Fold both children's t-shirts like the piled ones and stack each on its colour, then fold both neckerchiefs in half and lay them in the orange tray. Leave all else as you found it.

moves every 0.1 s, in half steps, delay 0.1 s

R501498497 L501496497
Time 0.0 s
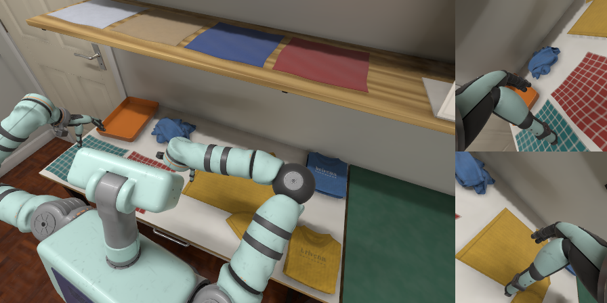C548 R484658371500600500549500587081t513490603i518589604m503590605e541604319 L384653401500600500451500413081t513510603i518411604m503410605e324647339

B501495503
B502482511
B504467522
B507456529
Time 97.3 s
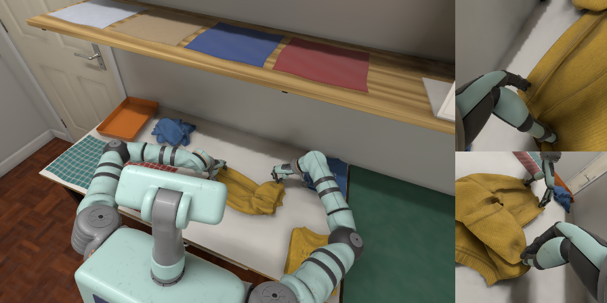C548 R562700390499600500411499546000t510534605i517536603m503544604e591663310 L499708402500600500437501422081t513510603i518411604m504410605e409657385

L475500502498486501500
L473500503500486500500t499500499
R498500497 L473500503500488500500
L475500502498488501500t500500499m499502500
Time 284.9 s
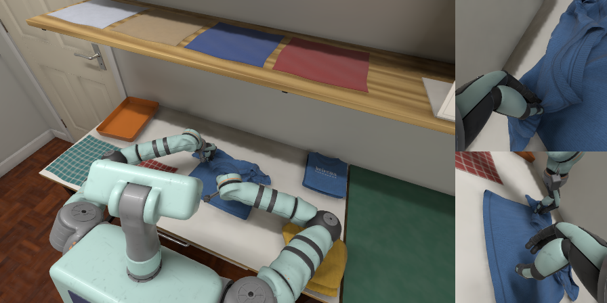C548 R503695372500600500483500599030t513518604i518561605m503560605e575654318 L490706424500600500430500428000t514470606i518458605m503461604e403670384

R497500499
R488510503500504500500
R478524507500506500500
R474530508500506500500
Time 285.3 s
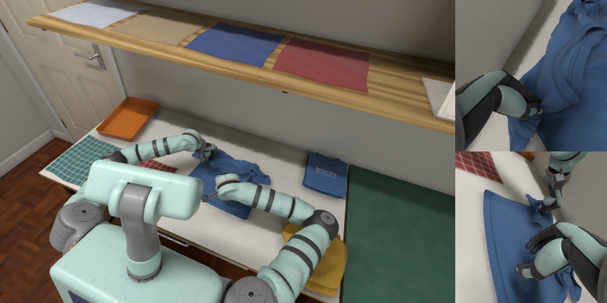C548 R500698373500600500485500599030t513518604i518561605m503560605e572656320 L490706424500600500430500428000t514470606i518458605m503461604e403670384

R474532508500506500500
R474532508500506500500
R476528506500506500500
R483520504
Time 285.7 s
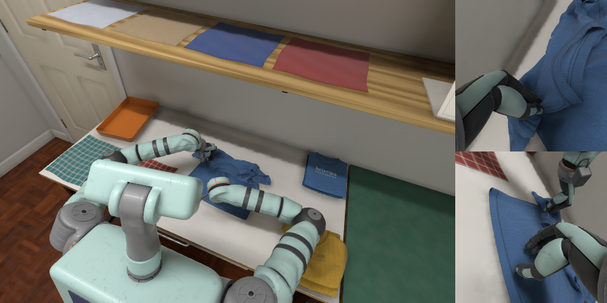C548 R495705375500600499490501599030t513518604i518561605m503560605e568661324 L490706424500600500430500428000t514470606i518458605m503461604e403670384

R496512501
R502508499
R499506496
R495504489501498502500
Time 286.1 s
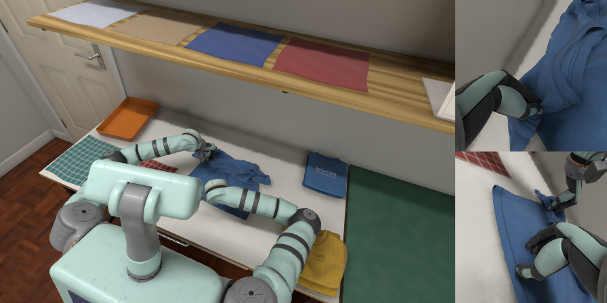C548 R494708375500600500491500600030t513518604i518561605m503560605e566664325 L490706424500600500430500428000t514470606i518458605m503461604e403670384

R492500481500496500500
R492500477500496500500
R492500477500496500500
R491500475
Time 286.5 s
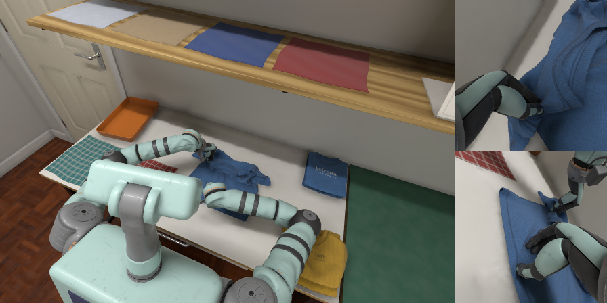C548 R492708371500600500488500599030t513519604i518561605m503561605e566664324 L490706424500600500430500428000t514470606i518458605m503461604e403670384

R491500475500496500500
R491500475t500499501
R492500477498496501500m501500501
R491500475497496499500t500498501i500498500
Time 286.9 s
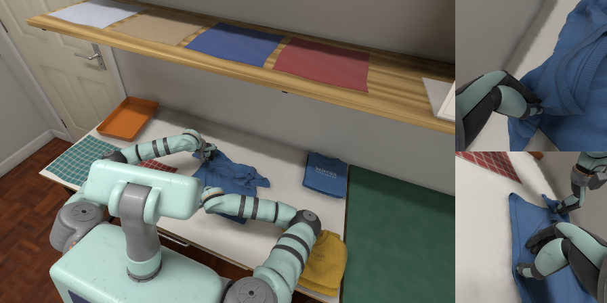C548 R490708367500600500485500599029t513520604i518562605m503561605e566665324 L490706424500600500430500429000t514470606i518458605m503461604e403670384

R491500475499496498500t500497500
R489502476500496500500t500496500m500498500
R490502478498496501500
R494502483m500497499
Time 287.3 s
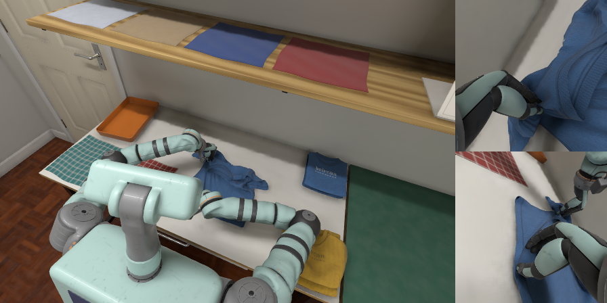C548 R488708363500600501483499599030t513519604i518561605m504562606e566665324 L490706424500600500430500429000t514470606i518458605m503461604e403670384

Rt500496501
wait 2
Rm500498500
hold
Ri501498500 Li496527483
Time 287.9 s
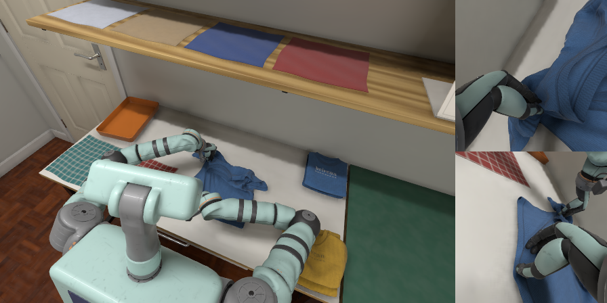C548 R488708362500600500482500598030t512518605i518561605m504560605e566665324 L490706424500600500430500429000t514470606i518458605m503461604e403670384

Rt501496500 Lt504464480i497520488m501507495
Lt500487494i499499499m500493500
Lt499507498i500485500m500481501
Lt499513500i500481501
Lt499517500i500482499m501483500
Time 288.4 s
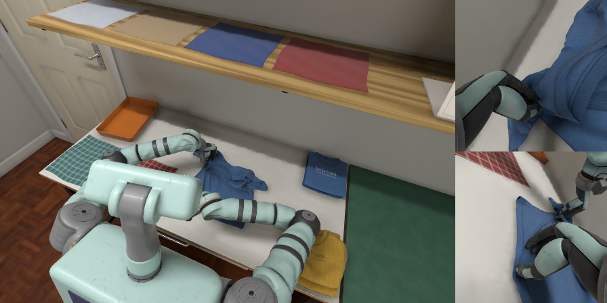C548 R488708362500600500482500598030t513517605i518560606m504559605e566665324 L490707424500600500430500428015t513474604i518447606m503446605e403670384

Rm499500500 Lt499510500i499487498m501488500
Rt500498500 Lt500503500i499492498m500491500
Ri499500500m500501500 Lt500499500i500496499m500494500
Ri499500499 Lt501492499i500501501m500499500
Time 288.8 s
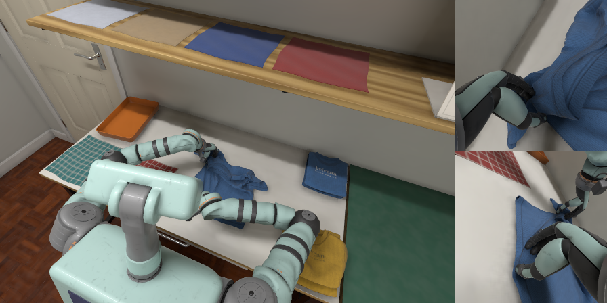C548 R488708362500600500482500598030t513517604i518560606m503559605e566665324 L490707424500600500430500428036t513483604i517434604m504435604e403670384

Lt502480496i500511500m500506500
Rm500501500 Lt503469489i500520497m500512498
Ri500501500m500502500 Lt504468484i500523493m500513497
Rt500498500 Lt502482491i500515496m500510498
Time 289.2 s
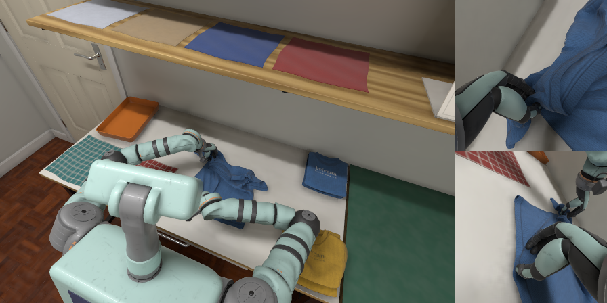C548 R488708362500600500482500598030t513518604i517560605m503560605e566665324 L490707424500600500430500428003t515461599i518447603m504443603e403670384

Lt500493498i499508498m500504500
R501496497t500502500m500500501 L501490497t499500501i499505499m500501501
R503490498t501509499i500496500m500498500 L501482497t499503503i500502500
R503484498t501516497i500491499m500495499 L499478498t499505503i500501500m500500501
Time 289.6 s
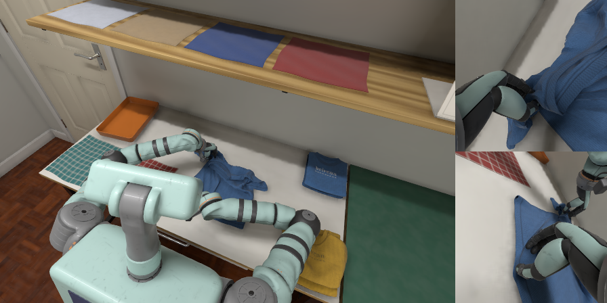C548 R488708362500600499482500598027t513520604i517560605m503560605e566664324 L490705424500600500430500428002t514461600i517447604m504446604e403669384

R502482499i500491498m500495498 L498476497t499505502
R502482499t499493502i500504501m500502501 L498476497t499504502i500499501
R503484498t499487502 L499478496t500503501
R504484499m500504501 L501478497t500503501i500499501
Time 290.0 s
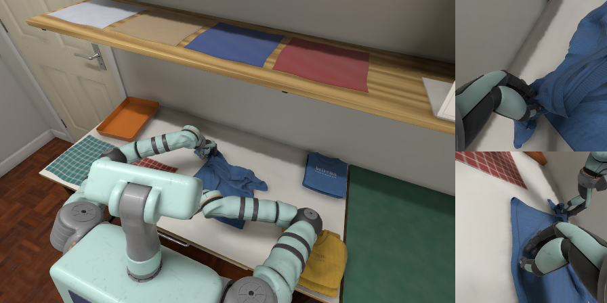C548 R489705362500600499482500598023t513523604i517558605m503559605e567662324 L490700424500600500430500428008t513467603i518446605m504446605e403667385

R504482499 L499476496
R520480494500506500500 L489476479i500499500
R540476488497514499500 L477476460
R552472485494518499500 L470474450
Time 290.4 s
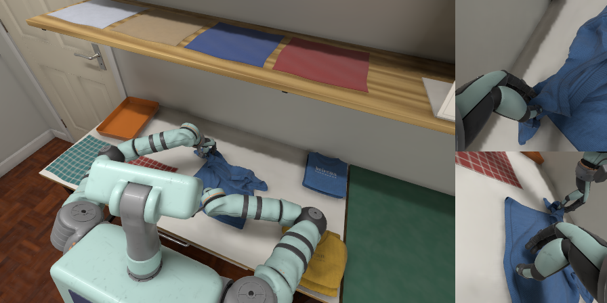C548 R492701361500600499486501599030t512518604i517560605m503561605e568659324 L488696421500600500430500428010t513469604i518445605m504446605e402665385

R555472486494520499500 L469474449t500501500
R553474487496520501500 L470476450t500507501i500501500
R553474487496520501500 L470476450t500512501i500495500m500494500
R550484484496518498500 L468488444t500512500
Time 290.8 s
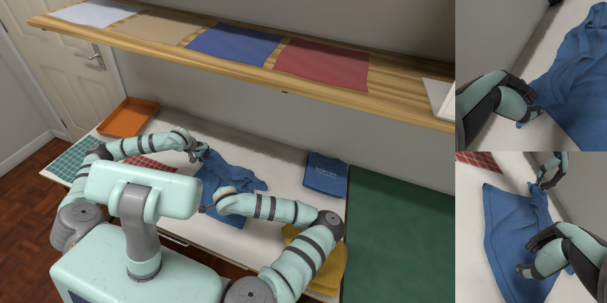C548 R506695358499600495502505600030t512518604i517560605m503561605e578650315 L481691409500600501430501428017t513474604i518444605m504444605e391661384

R543496482496518498500 L469506439t500508500i500495500
R540500481497518499500 L470514436
R540502481497518499500 L472514435t500501500
R540502481496518501500 L472514435
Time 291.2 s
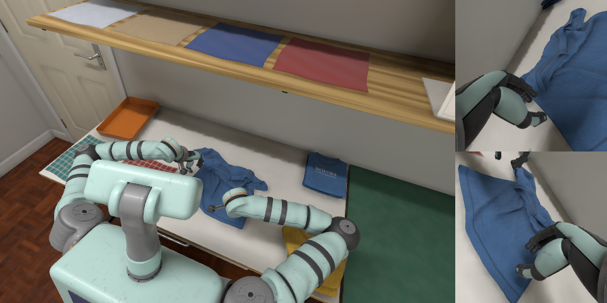C548 R515695355499600493515507599030t512518604i517560605m503561605e582648310 L475693397500600501430501428030t513482604i518439605m504440605e385661382

R538502482496518501500 L471514438
R526500488497512499500 L482510457
hold
R502498499
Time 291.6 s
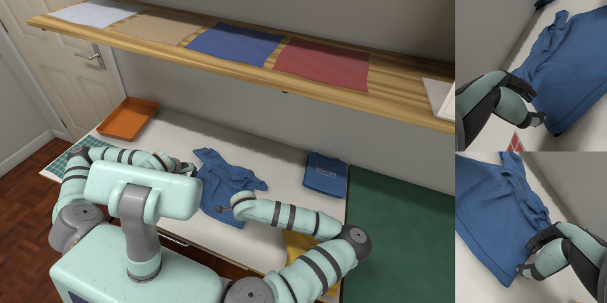C548 R521696352497600491525509596030t512518604i517560605m503561605e586646304 L470696386500600500430500428030t513482604i518439605m504440605e380661380

hold
L499496498
hold
R498502497502500499500 L499502496
R497514492504502499500 L498514494500498500500
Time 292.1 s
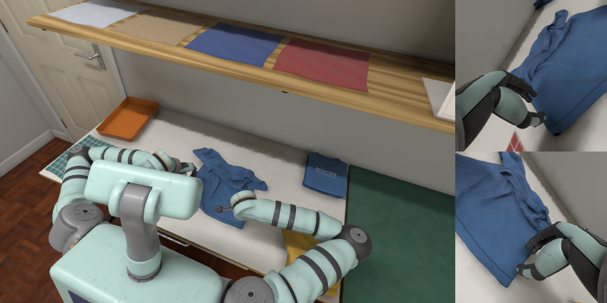C548 R521696352498600491525509596030t512518604i517560605m503561605e586646304 L470696386500600500430500428030t513482604i518439605m504440605e380661380

R497526488506504498500 L496524491
R498530487506502498500 L497528488500496500500
R497528488506502498500 L497530488
R497528488506504498500 L498528489500498500500
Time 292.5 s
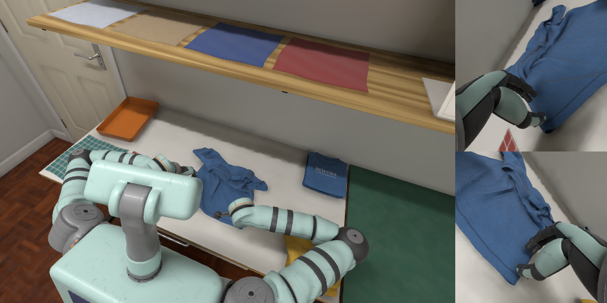C548 R521701350499600495527505596030t512518604i517560605m503561605e586650304 L470701385500600500432500427030t513482604i518439605m504440605e380664379

R498524489 L499524491500498500500
R499518491503500498500 L498518494500498500500
R499512496503500498500 L498512497
R499508498 L499508498
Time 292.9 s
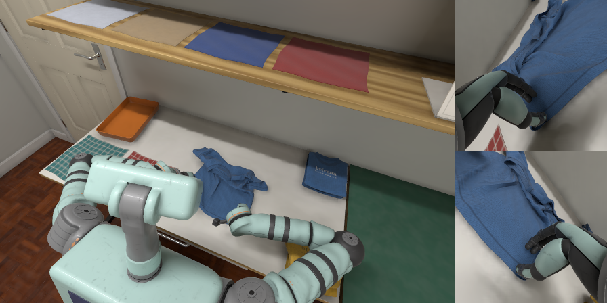C548 R521707349500600498528502596030t512518604i517560605m503561605e585655303 L469707383500600500433500426030t513482604i518439605m504440605e380669378

R499506498503500501500 L501506497
hold
L499502498
Rt501500501i501501500 Lm499499501
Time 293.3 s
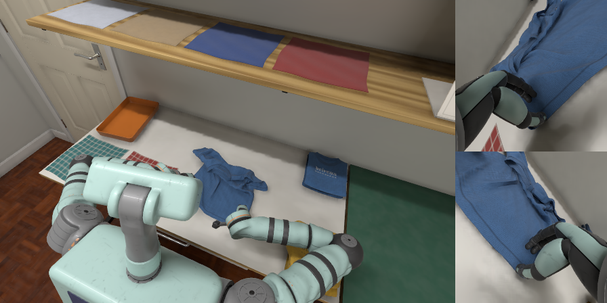C548 R521708348500600500528500596030t512518604i517560605m503561605e585657303 L469708383500600500433500426029t512482604i518439605m504440605e380670378

hold
Rt500503500i500495500m500496500 L500502500t500497500i500504500m500503500
R501502502t500505500 L501502502t500496500m500505500
R501502504i500495500m500495500 L502502503i500504500
R501502504t500505500i500495500m500496500 L504502502t500496500i500504500m500504500
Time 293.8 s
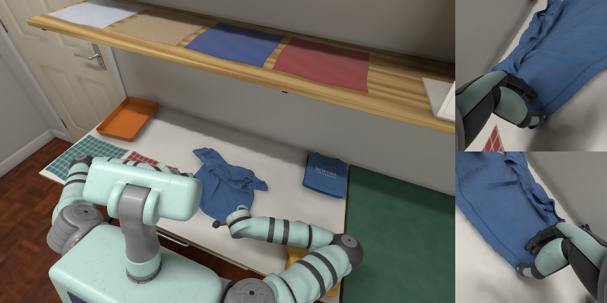C548 R521708349500600500528500596024t512520604i518556605m503557605e585657303 L469708383500600500433500426024t512479604i518442605m503443605e380670378

R502502503t501505500i500495500m500496500 L504502502i500504500m500504500
R502502503i500495500m500496500 L502502503t500497500i500504500m500504500
R502502503t500505500i500494500m500496500 L502502503t500496500i500504500m500504500
R501502504t500505500i500494500m500496500 L504502502i500504500m500504500
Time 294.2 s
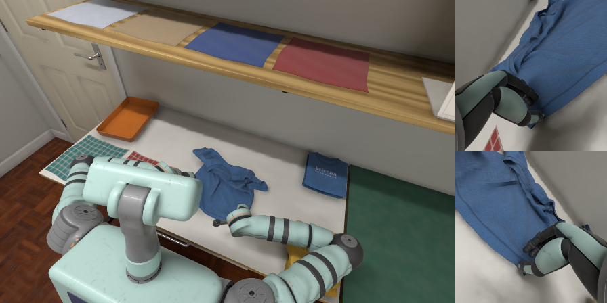C548 R521708350500600500528500596015t512525605i518551606m503552605e585657303 L470708384500600500433500426016t512477604i518447605m503448605e380670378

R501502504t500505500i500494500m500496500 L504502502t500496500i500504500m500504500
R502502503t500505500i500494500m500496501 L502502503t501496500i500504500m500504500
R502502503t500506500i500493499m500496500 L502502503t501496500i500504500m500504500
R501502504t500506500i500493498m500495500 L504502502t500496500i500504500m500504500
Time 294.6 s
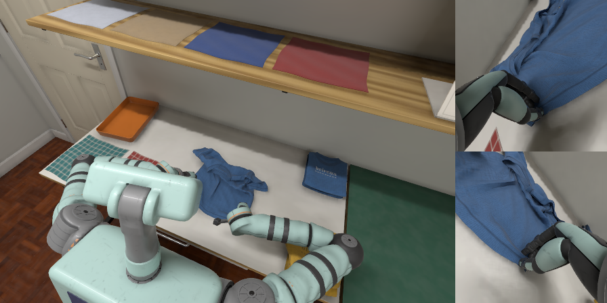C548 R522708351500600500528500596005t512529605i518544606m503547606e585657303 L471708385500600500433500426008t512473604i517452605m503453605e381670378

Rt500502499m500494499 Lt500496500i500504500m500504500
Rm500494500 L501502502t500495500i500504500m500504500
Rm500494500 Lt500495500i500504500m500505500
Rt501508498i499497499m500498499 Lt500499500i500505499m500505500
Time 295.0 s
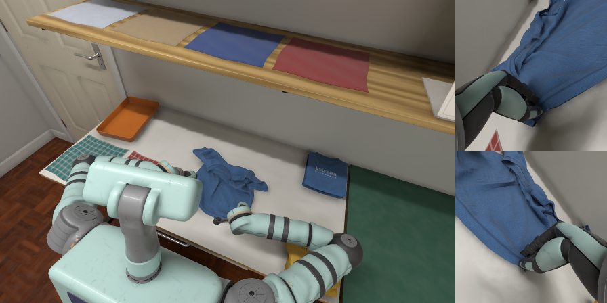C548 R522708352500600500528500596002t512528605i518541605m503543606e585657303 L471708386500600500433500426002t512471605i518456606m503457605e382670378

Rt503524491i498487494m501494495 Li500506498m500505499
Rt505537481i497478488m501490493 Lt502484494i499509496m501505497
Rt507542475i497474484m501487492 Lt504469486i498517491m501509494
Lt506458475i497525485m502513491
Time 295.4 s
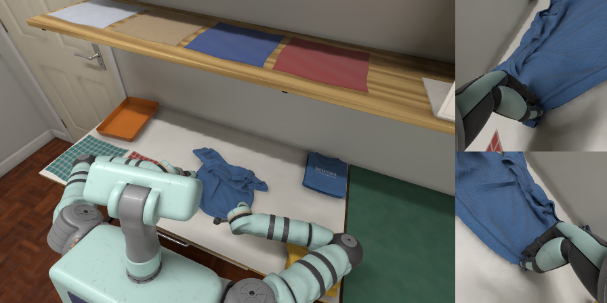C548 R522708352500600500528500596000t512529605i517541605m504542605e585657303 L472708386500600500433500426001t512472605i518458605m504459606e382670379

Lt506458475i497526484m500514491
Ri497474483m500486491
hold
Rt507541475
Lt506458474
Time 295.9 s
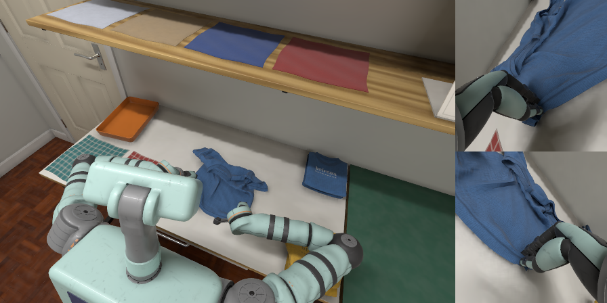C548 R522708352500600500528500596000t512530605i518542605m504542605e585657303 L471708386500600500433500426000t512470605i518458605m504458606e382670379

R501500502 L500500500
R503488508500498500500 L498490504500496500500
R503476512500494500500 L498478508500492500500m501515491
R503470515500494500500 L497470509500490500500
R502468513500494500500i496473483 L495466508502490499500
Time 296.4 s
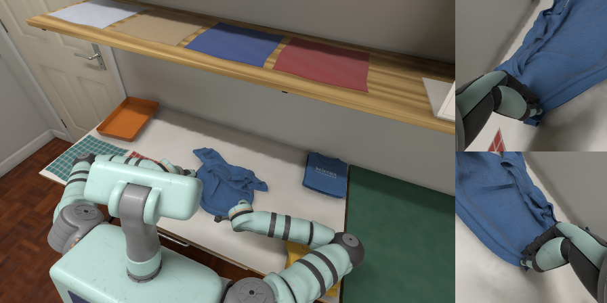C548 R522706353500600500526500597000t512531605i518542605m504543605e586655303 L471706387500600500435499424000t513470605i518458605m504459606e382668379

R500468512500492500500 L495468508502492499500
R502468513500492500500 L498470508500492500500
R503470515500494500500 L498470508498490501500
R503468515502494499500 L498466511500492500500
